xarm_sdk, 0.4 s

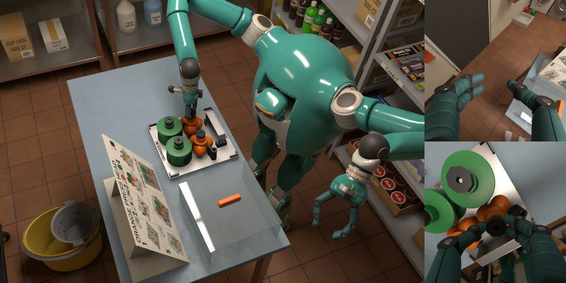R 361 -205 124, 0 -1 -100, -72 -70 1, 26, tips 0 -21 145, 12 20 146, -12 23 146. L 425 503 379, 64 20 -74, 31 -95 1, 39, tips 0 29 146, 12 -27 147, -12 -27 147. Base. Camera 984 696 1376, -39 -47 -79, -80 60 3
right.set_servo_cartesian([361.1, -205.3, 123.7, 179.4, -0.4, -45.8])
right.set_gripper_position(174)
right.move_thumb(0.0, -21.4, 144.7)
right.move_index(11.5, 20.2, 145.6)
right.move_middle(-11.5, 22.7, 146.1)
left.set_servo_cartesian([424.5, 502.5, 379.3, 179.2, -42.5, 18.7])
left.set_gripper_position(265)
left.move_thumb(0.0, 29.0, 145.6)
left.move_index(11.5, -27.4, 146.8)
left.move_middle(-11.5, -27.4, 146.8)
base.move(0.0, 0.0, 0.0)

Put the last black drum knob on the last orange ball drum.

right.set_servo_cartesian([360.4, -204.7, 121.6, 179.9, -0.7, -95.6])
right.set_gripper_position(71)
right.move_thumb(0.0, -10.5, 140.9)
right.move_index(11.5, 12.8, 143.4)
right.move_middle(-11.5, 11.6, 143.2)
left.set_servo_cartesian([424.4, 502.7, 379.5, 179.1, -42.5, 18.7])
left.set_gripper_position(269)
left.move_thumb(0.0, 29.4, 145.9)
left.move_index(11.5, -27.8, 146.8)
left.move_middle(-11.5, -27.8, 146.8)
